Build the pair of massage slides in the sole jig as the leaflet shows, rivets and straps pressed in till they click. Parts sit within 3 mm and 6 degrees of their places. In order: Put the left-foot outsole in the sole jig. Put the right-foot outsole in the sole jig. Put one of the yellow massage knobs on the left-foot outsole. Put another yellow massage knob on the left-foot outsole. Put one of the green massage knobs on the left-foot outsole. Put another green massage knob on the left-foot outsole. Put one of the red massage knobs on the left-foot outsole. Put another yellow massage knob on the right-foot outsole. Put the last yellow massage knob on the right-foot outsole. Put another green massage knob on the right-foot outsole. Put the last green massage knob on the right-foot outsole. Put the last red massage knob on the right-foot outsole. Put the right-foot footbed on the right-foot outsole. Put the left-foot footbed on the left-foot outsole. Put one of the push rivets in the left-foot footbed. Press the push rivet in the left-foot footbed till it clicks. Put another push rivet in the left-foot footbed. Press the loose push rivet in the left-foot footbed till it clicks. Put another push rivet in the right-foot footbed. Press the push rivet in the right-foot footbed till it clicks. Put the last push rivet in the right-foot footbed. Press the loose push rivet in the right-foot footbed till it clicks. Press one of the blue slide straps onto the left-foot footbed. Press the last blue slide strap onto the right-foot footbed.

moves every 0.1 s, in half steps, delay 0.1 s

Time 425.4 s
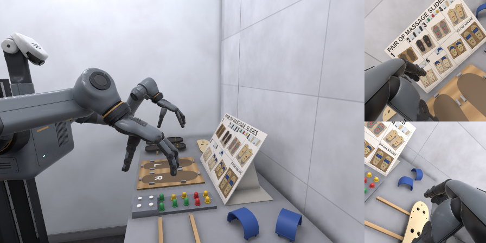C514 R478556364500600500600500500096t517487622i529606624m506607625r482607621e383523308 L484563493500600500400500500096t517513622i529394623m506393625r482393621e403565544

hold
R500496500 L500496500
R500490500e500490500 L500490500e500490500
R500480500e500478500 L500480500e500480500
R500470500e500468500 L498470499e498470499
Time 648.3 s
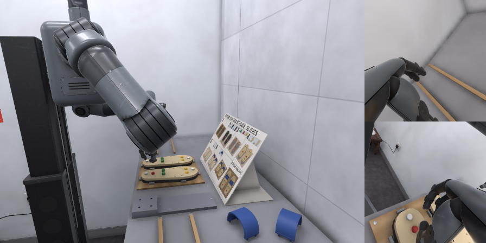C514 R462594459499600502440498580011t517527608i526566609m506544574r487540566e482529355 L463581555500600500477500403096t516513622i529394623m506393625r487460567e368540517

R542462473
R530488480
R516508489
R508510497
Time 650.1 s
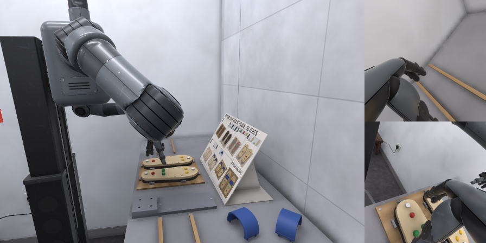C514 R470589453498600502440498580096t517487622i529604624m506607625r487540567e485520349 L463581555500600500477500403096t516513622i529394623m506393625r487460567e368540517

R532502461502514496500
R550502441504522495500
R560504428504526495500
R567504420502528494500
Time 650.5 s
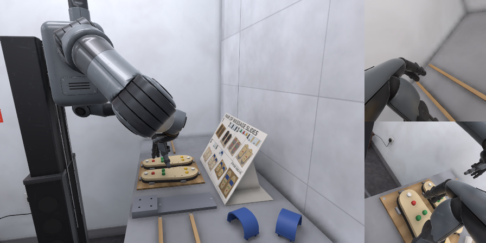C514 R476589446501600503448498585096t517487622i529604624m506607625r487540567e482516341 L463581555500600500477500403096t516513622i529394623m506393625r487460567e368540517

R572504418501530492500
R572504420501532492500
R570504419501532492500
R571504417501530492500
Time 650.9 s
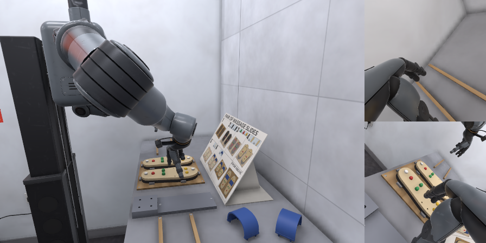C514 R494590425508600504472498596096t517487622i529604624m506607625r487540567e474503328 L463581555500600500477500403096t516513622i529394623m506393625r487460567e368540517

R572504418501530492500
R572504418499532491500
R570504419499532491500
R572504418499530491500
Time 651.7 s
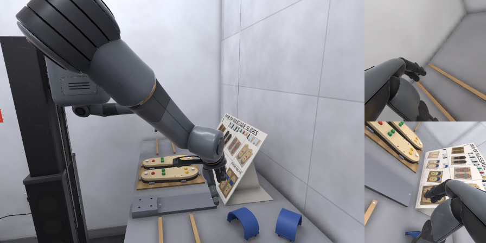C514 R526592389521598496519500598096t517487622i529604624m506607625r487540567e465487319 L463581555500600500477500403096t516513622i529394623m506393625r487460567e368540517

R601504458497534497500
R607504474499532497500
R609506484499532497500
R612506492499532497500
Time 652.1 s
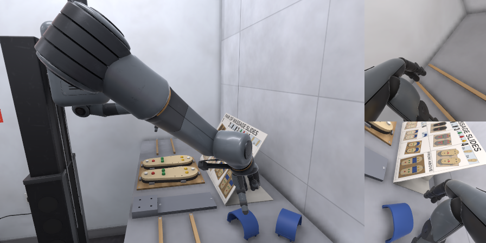C514 R548592380521597490543500590096t517487622i529604624m506607625r487540567e468493321 L463581554500600500477500403096t516513622i529394623m506393625r487460567e368540517

R611506496498530499500
R604510497498528499500
R591518500498526499500
R563526501498518499500
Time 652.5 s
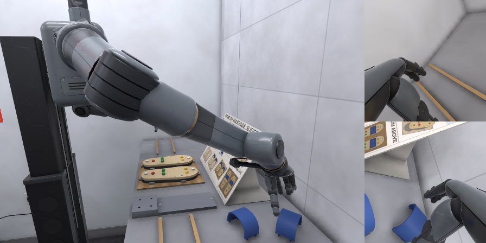C514 R569594378519597486560500580096t517487622i529604624m506607625r487540567e476505330 L463581555500600500477500403096t516513622i529394623m506393625r487460567e368540517

R534528502499508497500
R513518501499504497500
R502506501
hold
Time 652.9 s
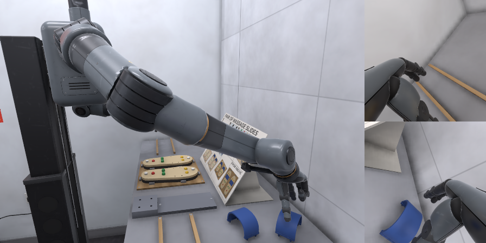C514 R578599378517597484567500574096t517487622i529604624m506607625r487540567e481512337 L463581555500600500477500403096t516513622i529394623m506393625r487460567e368540517

hold
R500514500
R500528500
R499534502
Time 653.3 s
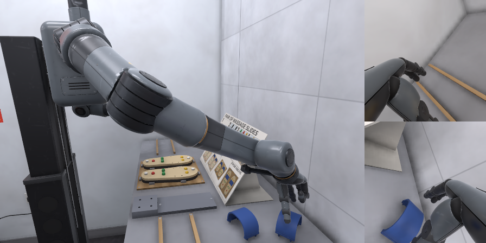C514 R578600378518597483567500574096t517487622i529604624m506607625r487540567e481513338 L463581555500600500477500403096t516513622i529394623m506393625r487460567e368540517

R500534500
R500534500
R502532501
R502528501
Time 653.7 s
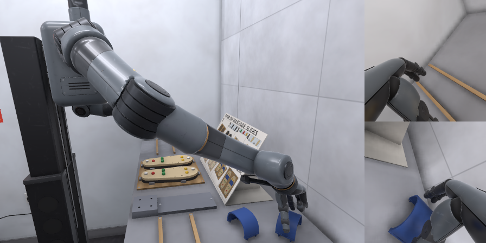C514 R578609378518597483567500574096t517487622i529604624m506607625r487540567e481517341 L463581555500600500477500403096t516513622i529394623m506393625r487460567e368540517

R500524500
R497514501
hold
hold
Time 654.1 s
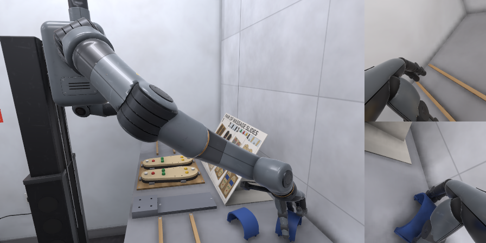C514 R578613378518597483567500574096t517487622i529604624m506607625r487540567e482519344 L463581555500600500477500403096t516513622i529394623m506393625r487460567e368540517

hold
Rt500509502i500495501m500495500
Rt500515502i499489501m500489500
Ri499490500m500488500
Ri499492499m500488500
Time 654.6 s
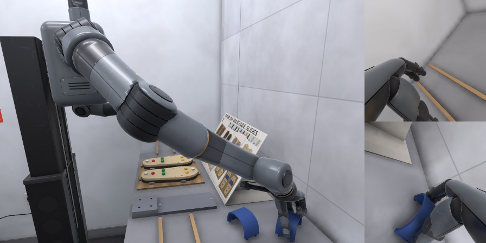C514 R578613378518597483567500574087t517495623i528597626m506600625r487540567e482519344 L463581555500600500477500403096t516513622i529394623m506393625r487460567e368540517

Rt501496501i500504500m500498500
Rt500500501i500499501r500500499
Rt500505501i500498501m500498500r500500497
Rt500514503i499491501m500493500
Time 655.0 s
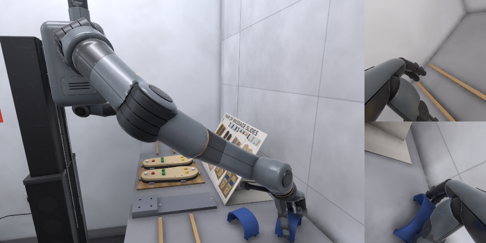C514 R578613378518597483567500574085t517495624i528598626m506595625r487540566e482519344 L463581555500600500477500403096t516513622i529394623m506393625r487460567e368540517

Rr500500497
Ri500494500r500500497
Rr500500497
Rr500500497
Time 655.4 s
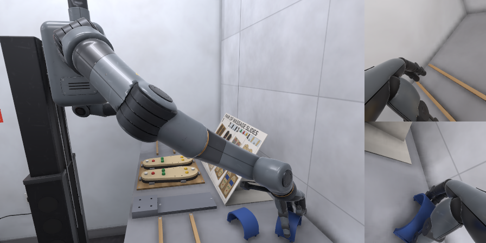C514 R578613378518597483567500574079t516499625i528594625m506594625r487540562e482519344 L463581555500600500477500403096t516513622i529394623m506393625r487460567e368540517

Rr500500497
hold
Rr500501498
R500488500
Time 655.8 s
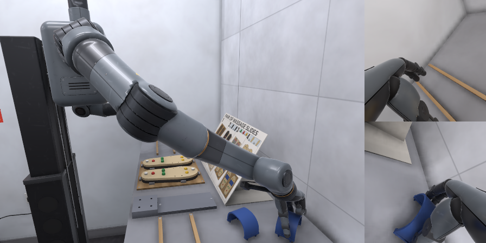C514 R578613378518597483567500574079t516499625i528594625m506594625r487540559e482519344 L463581555500600500477500403096t516513622i529394623m506393625r487460567e368540517

R500466500
R487444499t501511501i500494501r500501499
R467426501
R441430501
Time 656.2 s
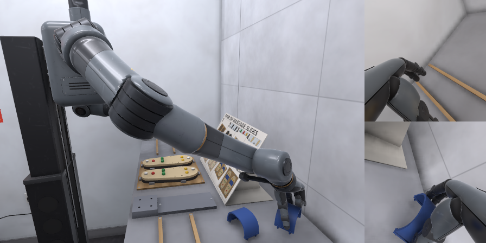C514 R577606378518597483567500574079t516499625i528594625m506594625r487541558e480516340 L463581555500600500477500403096t516513622i529394623m506393625r487460567e368540517

R415448505503500499500m500493499r500501499
R397470506
R393488506
R390498507
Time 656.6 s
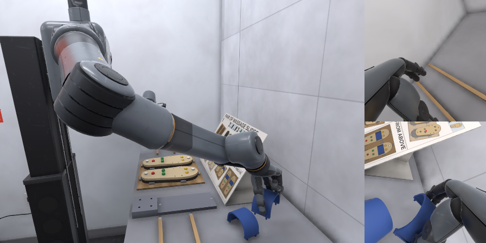C514 R557594379519597484567499574079t517498625i528594625m506593624r486543557e467510326 L463581554500600500477500403096t516513622i529394623m506393625r487460567e368540517

R390502507
R390502507500500500500
R392502508503500499500
R393502517
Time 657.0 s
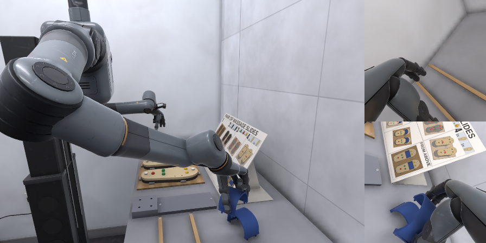C514 R533594381519597484567499574079t517498625i528594625m506593624r486543557e449509319 L463581555500600500477500403096t516513622i529394623m506393625r487460567e368540517

R398502530500496500500
R412502552500490500500
R430500577500484500500e480524511
R449500593500480500500e508532517
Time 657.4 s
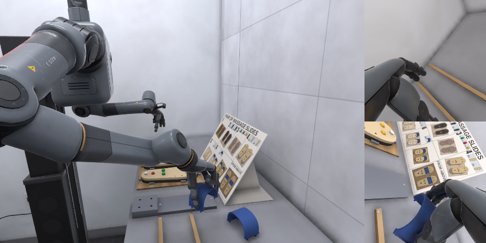C514 R512594391520597486563498578079t517498625i528594625m506593624r486543557e433511318 L463581554500600500477500403096t516513622i529394623m506393625r487460567e368540517

R465500600500480500500
R475500604502478501500
R478498606502476501500
R478498606500478500500
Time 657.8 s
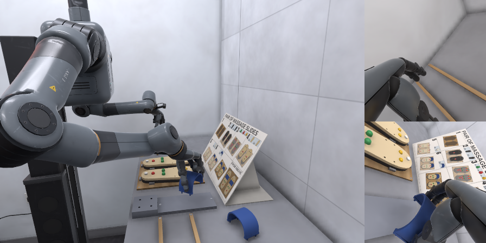C514 R505594413523597490549498587079t517498625i528594625m506593624r486543557e437521324 L463581555500600500477500403096t516513622i529394623m506393625r487460567e368540517

R476498605499478502500
R477498603501478503500
R478498606502476501500
R479498604502476501500
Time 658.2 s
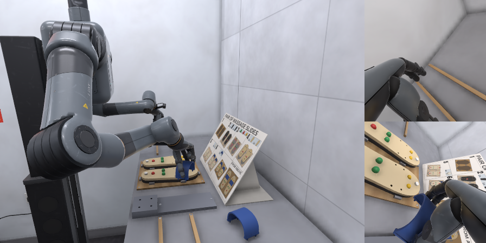C514 R501594437524597493534498594079t517498625i528594625m506593624r486543557e447532335 L463581555500600500477500403096t516513622i529394623m506393625r487460567e368540517

R476498605502478501500
R476498605500478500500
R476498605500478500500
R478498606502478501500
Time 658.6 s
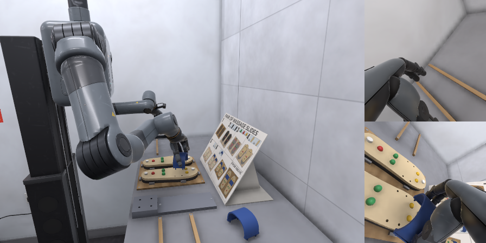C514 R496594461525597497517499599079t517498625i528594625m506593624r486543557e457541350 L463581555500600500477500403096t516513622i529394623m506393625r487460567e368540517

R479498604502478501500
R479498604503478499500
R477502603503478499500
R477512599502478501500
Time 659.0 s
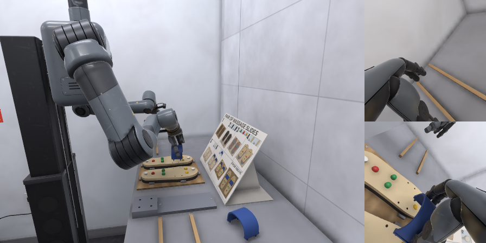C514 R492594484525597502500498600079t517498625i528594625m506593624r486543557e467545369 L463581555500600500477500403096t516513622i529394623m506393625r487460567e368540517

R481526590500480500500
R487536564500486500500
R493538532502492501500
R498530510t500512501i500494500m500494500
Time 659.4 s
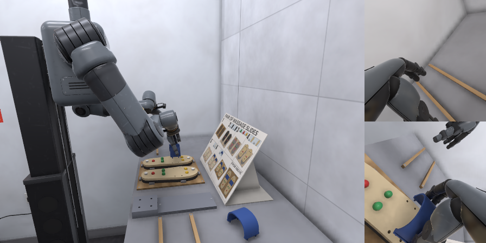C514 R489600501525597504487499599079t517498625i528594625m506593624r486543557e471545387 L463581555500600500477500403096t516513622i529394623m506393625r487460567e368540517

R500514500
hold
hold
hold
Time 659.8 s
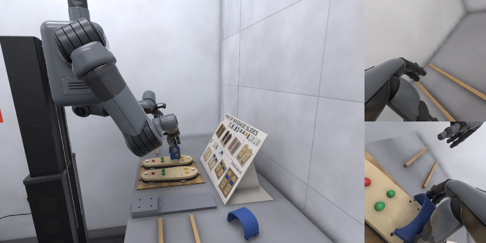C514 R489603502524597505487498599078t516498624i528594625m506593624r486543557e471545389 L463581554500600500477500403096t516513622i529394623m506393625r487460567e368540517

R500502500
R500506500
R498510499
R498512499
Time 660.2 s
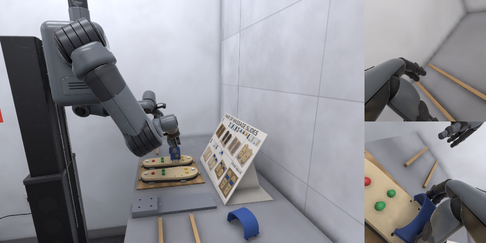C514 R489604502524597505487498599078t516498624i528594625m506593624r486543557e470545389 L463581555500600500477500403096t516513622i529394623m506393625r487460567e368540517

R500512500
R500510500
R500510500
R500510500
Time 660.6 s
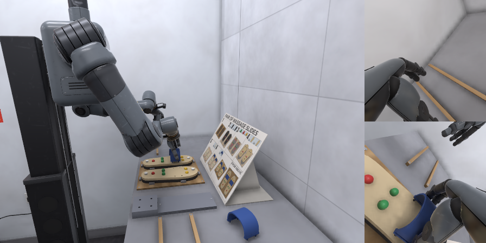C514 R488607502524597505487498599078t516498624i528594625m506593624r486543557e470546389 L463581555500600500477500403096t516513622i529394623m506393625r487460567e368540517

R500506500
hold
hold
R501502498t501518501i500491501m500491500
R499504497t501520501i500490501m500490500
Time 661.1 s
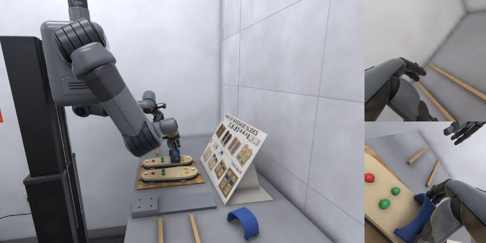C514 R488608502524597505487498599078t516498624i528594625m506593624r486543557e469546389 L463581555500600500477500403096t516513622i529394623m506393625r487460567e368540517

R499508497t501522501i500489501m500489500
R499512497
R501516498
R501520498
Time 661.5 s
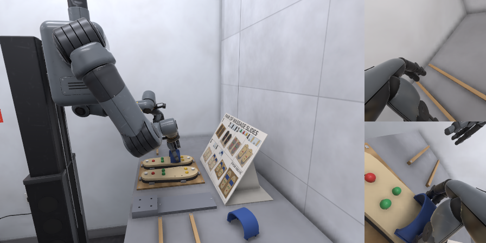C514 R488608502525597506487498599078t515499624i528593625m506593625r486543557e469546390 L463581554500600500477500403096t516513622i529394623m506393625r487460567e368540517

R502522496
R502526496t504522501
R502532496t503523501m500489499
R502534496
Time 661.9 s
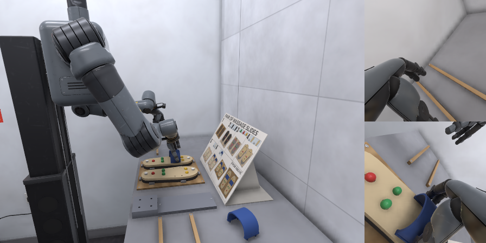C514 R488609502525597506487497599078t514498624i528593625m506592624r486543557e469546390 L463581554500600500477500403096t516513622i529394623m506393625r487460567e368540517

R502536494
R504536495
R502536494
R504502502500500500500
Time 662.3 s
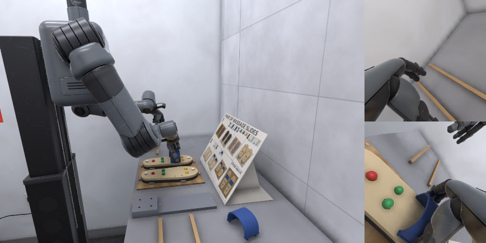C514 R488611502525596507487496599079t513496623i528592625m506592624r486543557e468546390 L463581554500600500477500403096t516513622i529394623m506393625r487460567e368540517

R504500502
L503502503
Rt502523502
hold
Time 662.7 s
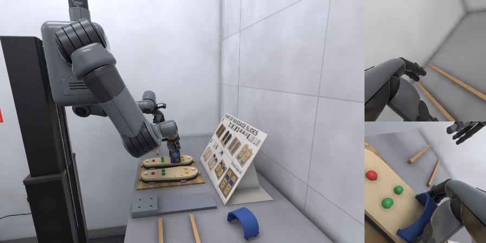C514 R488610503525596507487497599079t514497624i528592625m506592624r486543557e468546390 L463581555500600500477500403096t516513622i529394623m506393625r487460567e368540517

R500504500
R500504500
R499502497
R497502497
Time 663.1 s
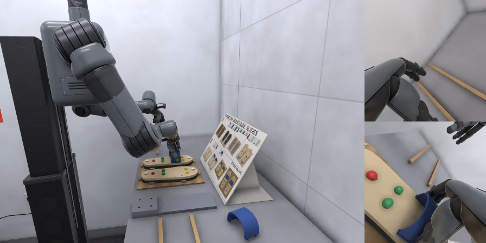C514 R488610503526596507487497599079t514497624i528593625m506592624r486543557e468546390 L463581555500600500477500403096t516513622i529394623m506393625r487460567e368540517

R497502497t501523501
hold
hold
hold
R499502497499502502500
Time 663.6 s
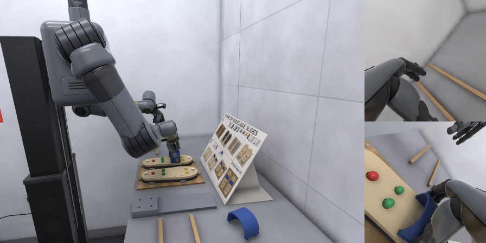C514 R488610502525596507487497599079t513498624i528593625m506593624r486543557e468546390 L463581555500600500477500403096t516513622i529394623m506393625r487460567e368540517

R500502496
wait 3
Rt501511501i500494500m500494500
Rt500499500i500499500m500499500
Ri500501500m500501500
Rt500499500i500502500m500502500
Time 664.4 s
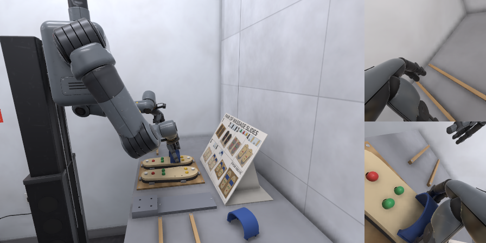C514 R488610502525597506488497599081t513496623i528594625m506594624r486543557e467547389 L463581555500600500477500403096t516513622i529394623m506393625r487460567e368540517

Rt500499500i500502500m500502500
Rt500498500i500503500m500503500
Rt502493498i501506500m500512500r500499504
Rt503493498i501507499
Rt503495499i501507499r500498509
Rt502497500i500505499r500499507
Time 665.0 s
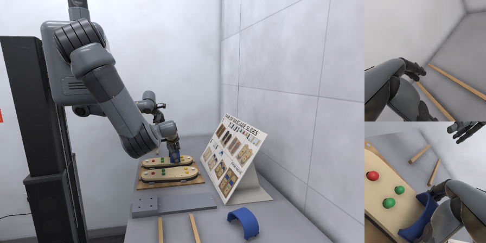C514 R488610502525597506488497599096t514490622i529601625m506605624r487542559e467547389 L463581555500600500477500403096t516513622i529394623m506393625r487460567e368540517

Rr500499506
hold
Rt501500500
Rr500500501
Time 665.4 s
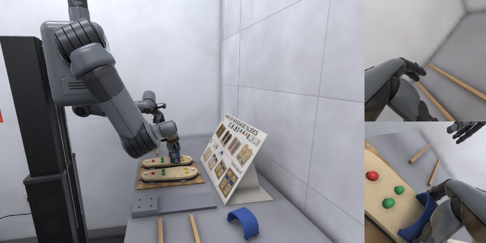C514 R488610502525597506488497599096t517488622i529605624m506607624r487540567e467547389 L463581555500600500477500403096t516513622i529394623m506393625r487460567e368540517

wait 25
Rr500501500
hold
hold
hold
Rr500499500
hold
hold
hold
hold
hold
hold
hold
hold
hold
R500498500
R500496500
R500494500
R500482500
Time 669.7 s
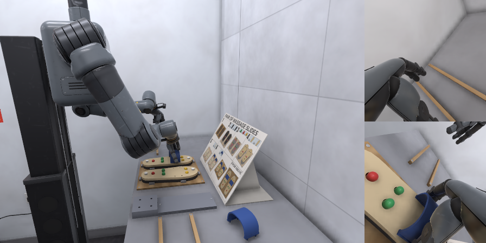C514 R488610502525597506488497599096t517488622i529605624m506607624r487540567e468547389 L463581555500600500477500403096t516513622i529394623m506393625r487460567e368540517

R500464500
R505448489
R513432475500498500500
R523438451499496502500m500500501
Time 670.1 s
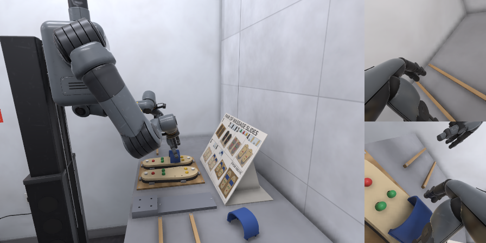C514 R488603501525597506488497599096t517488622i529605624m506607624r487540567e469546387 L463581555500600500477500403096t516513622i529394623m506393625r487460567e368540517

R536460426498494506500
R545480411497494507500
R549492406498494506500
R549500406498492506500
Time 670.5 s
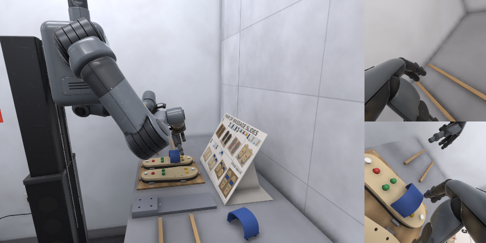C514 R495593486522597506484497599096t517488622i529605624m506608625r487540567e476540373 L463581555500600500477500403096t516513622i529394623m506393625r487460567e368540517

R548502405497492507500
R548500405497494507500
R549500406498494506500
R550502404498492506500
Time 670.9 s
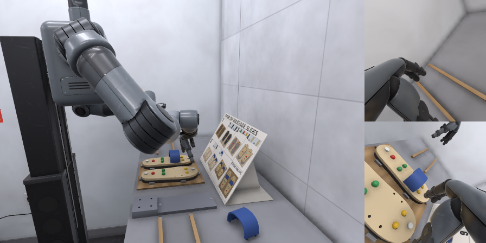C514 R505593465517598506479498598096t517488622i529605624m506607625r487540567e481529355 L463581555500600500477500403096t516513622i529394623m506393625r487460567e368540517

R548502403495492507500
R549500406495494507500
R549500408497494507500
R548502405497492507500
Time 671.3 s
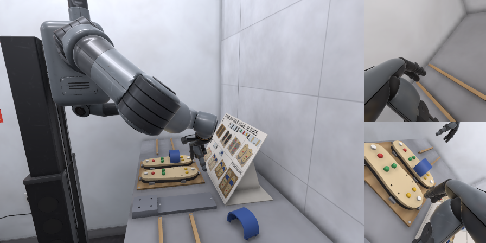C514 R516593441513599505473498596096t517488622i529605624m506607625r487540567e484515343 L463581555500600500477500403096t516513622i529394623m506393625r487460567e368540517

R549502406496492505500
R549502406495494507500
R548500405495494507500
R548500405498492506500
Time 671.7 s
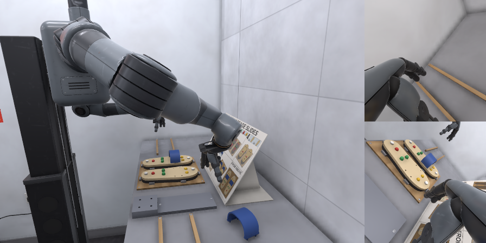C514 R525593423509600504469499595096t517488622i529605624m506607625r487540567e483507336 L463581555500600500477500403096t516513622i529394623m506393625r487460567e368540517

R549502406497492507500
R549502408495494507500
R549502408496494505500
R545510411496494505500
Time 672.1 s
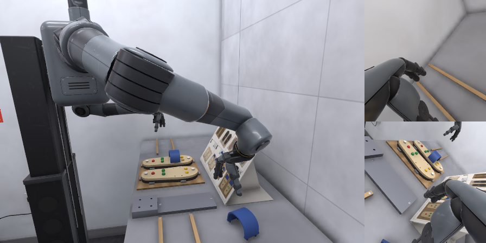C514 R535592402504600502464499593096t517488622i529605624m506607625r487540567e482504334 L463581555500600500477500403096t516513622i529394623m506393625r487460567e368540517

R541520420496494505500
R532526440497494503500
R519532467
R506526485497500501500
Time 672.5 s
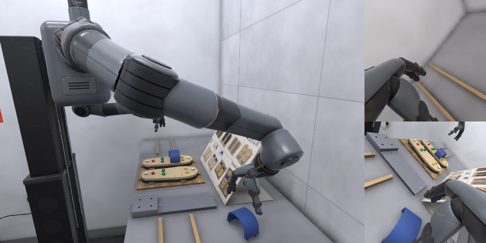C514 R544597384501600501459499591096t517488622i529605624m506607625r487540567e484507337 L463581554500600500477500403096t516513622i529394623m506393625r487460567e368540517

R500512496
R500502500e506494502
hold
hold
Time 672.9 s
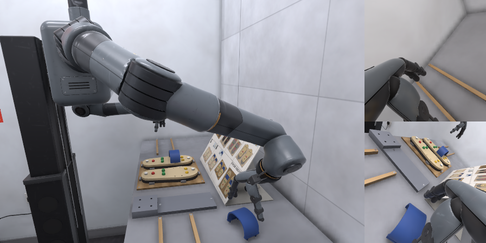C514 R544600383500600500459500591096t517488622i529605624m506607625r487540567e485508339 L463581555500600500477500403096t516513622i529394623m506393625r487460567e368540517

hold
hold
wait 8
R500502500
R500514500
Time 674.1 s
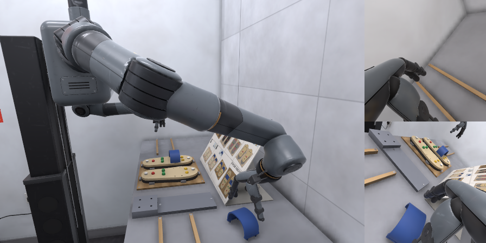C514 R545599383500600500459500591096t517488622i529605624m506607625r487540567e485508339 L463581555500600500477500403096t516513622i529394623m506393625r487460567e368540517

R499526502500502500500
R499532502
R499534502500502500500
R499534502
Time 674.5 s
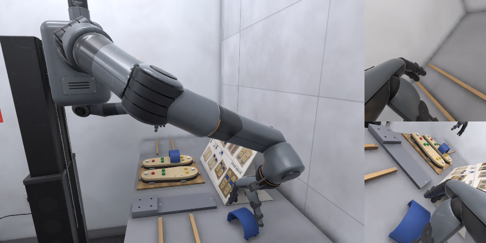C514 R545604383500600500460500592096t517488622i529605624m506607625r487540567e486511341 L463581555500600500477500403096t516513622i529394623m506393625r487460567e368540517

R499532502
R500528500
R500524500
R500514500
